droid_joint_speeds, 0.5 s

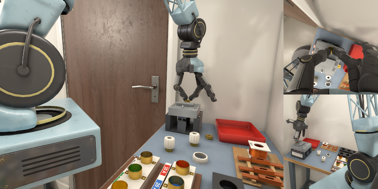R joints -3 18 2 119 10 34 37, 642 81 140, 15 13 -98, 76 -65 3, 3, tips 0 -12 175, 30 103 173, 0 14 177, -30 104 172. Torso joints 479. Camera 88 -397 264, 53 83 -17, 84 -54 0

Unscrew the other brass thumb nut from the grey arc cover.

[0.17, 0.01, 0.13, 0.01, 0.13, 0.00, -0.41, 0.81, 0.000, -0.054, 0.010, 0.000, 0.044, -0.031, 0.000, 0.047, 0.014, 0.000, 0.043, -0.031, 0.000]
